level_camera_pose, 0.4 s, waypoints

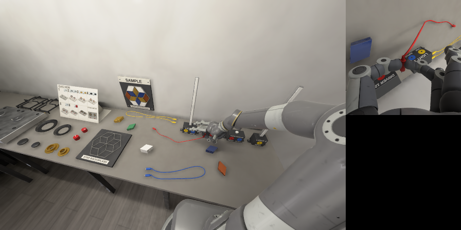R 210 628 492, -39 86 32, -74 -51 45, 3, tips 0 -15 156, 30 99 175, 0 11 159, -30 95 176. Base. Camera 752, 0 66 75, 100 0 0
R552657373461586532426449545003t500500500i500500500m500500500r500500500 B500500500

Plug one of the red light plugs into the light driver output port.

R571670377447582520420443519000t500520486m500466473
